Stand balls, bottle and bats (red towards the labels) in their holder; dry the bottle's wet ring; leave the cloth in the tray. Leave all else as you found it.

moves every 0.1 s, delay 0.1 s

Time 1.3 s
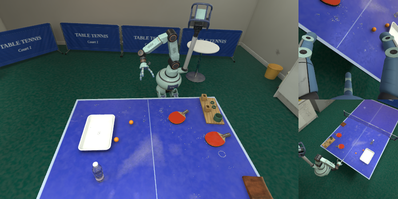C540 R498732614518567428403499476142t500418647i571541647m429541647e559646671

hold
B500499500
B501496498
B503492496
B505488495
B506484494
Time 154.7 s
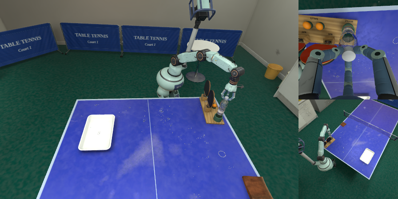C540 R671721523500600500452500412025t500481645i518511645m482510646e627662598

hold
Rt501516492i478485486m521490489
hold
hold
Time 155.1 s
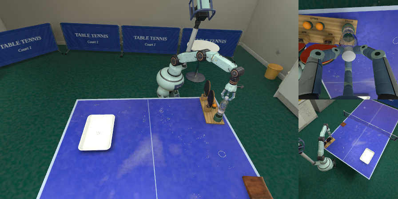C540 R671721523500600500452500412025t500481645i518511646m482511646e627662598

hold
hold
hold
R499505500
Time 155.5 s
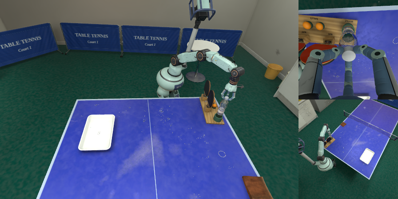C540 R671721523500600500452500412025t500481645i518510646m483511646e627662598

R498509499
R498510499
R499510499
R499509500
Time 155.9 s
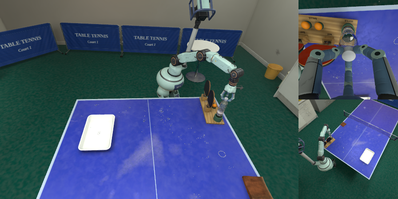C540 R671725523500600500452500412025t500481645i518510646m483511646e626662598

R499508500
R500507500t501516492i477487486m520488489
R500508500
R500507500
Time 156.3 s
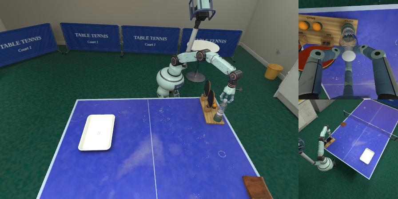C540 R670729523500600500452500412025t500481645i518510646m482511646e626662598

R500506500
hold
R500501501
hold
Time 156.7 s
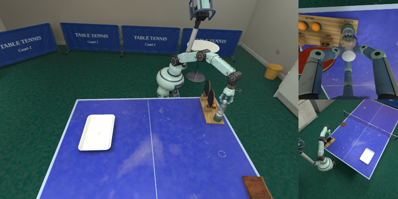C540 R670731523500600500452500412025t500481645i518511646m482510646e627662597

hold
hold
Rt501516492i477486485m521489488
hold
